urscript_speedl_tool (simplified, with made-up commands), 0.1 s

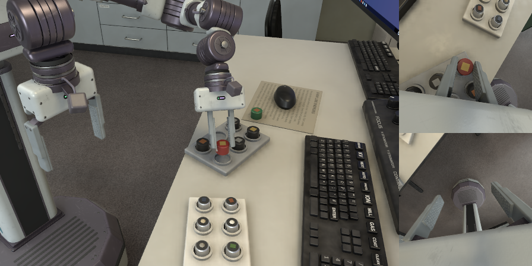R -224 401 514, 0 100 0, -61 0 -79, 104. L 54 521 660, 8 82 -57, -99 0 -13, 31. Camera 579, 0 59 81, 100 0 0

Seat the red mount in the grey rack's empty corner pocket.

right: speedl(in_tool([0.000, 0.000, 0.000, 0.00, 0.00, 0.00]), a=5)
right: rq_move(0)
left: speedl(in_tool([-0.033, -0.002, 0.030, 0.00, 0.00, 0.00]), a=5)
left: rq_move(200)
